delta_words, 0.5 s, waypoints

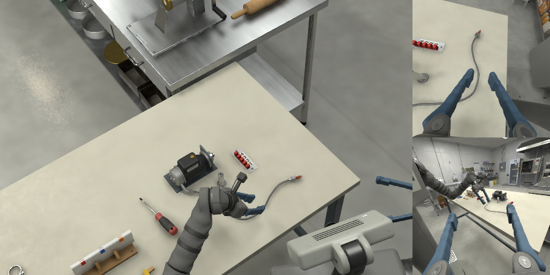R 416 1519 896, -99 7 12, 11 -7 99, 124. L 35 1641 972, 54 75 37, 58 -1 -82, 37. Camera 1726, -6 79 61, 100 8 0

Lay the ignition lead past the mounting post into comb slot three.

R right 0 tipaway 0 L right 15 down 56 away 14 tipnear 1 ccw 1 tipleft 2
